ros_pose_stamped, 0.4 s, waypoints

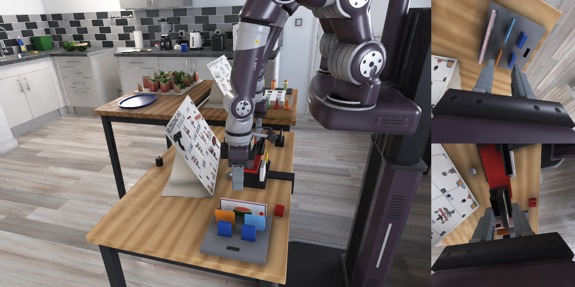R 329 126 225, -1 1 -100, -100 2 1, 35. L 332 340 180, 1 0 -100, -19 98 0, 34. Base. Camera 205 971 607, 26 -86 -43, -96 -27 -3
right_pose: {position: {x: 0.3294, y: 0.1260, z: 0.2253}, orientation: {x: -0.699, y: 0.715, z: 0.006, w: 0.000}}
right_gripper: {position: 0.0351}
left_pose: {position: {x: 0.3320, y: 0.3398, z: 0.1804}, orientation: {x: -0.094, y: 0.996, z: 0.001, w: 0.005}}
left_gripper: {position: 0.0339}
base: {forward: 0.0000, left: 0.0000, turn_left: 0.000}

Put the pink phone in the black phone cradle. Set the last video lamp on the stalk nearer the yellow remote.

right_pose: {position: {x: 0.3583, y: 0.0636, z: 0.2602}, orientation: {x: -0.613, y: 0.790, z: 0.005, w: 0.000}}
left_pose: {position: {x: 0.3537, y: 0.3016, z: 0.1467}, orientation: {x: -0.024, y: 1.000, z: 0.001, w: 0.004}}
base: {forward: 0.0001, left: 0.0000, turn_left: 0.000}
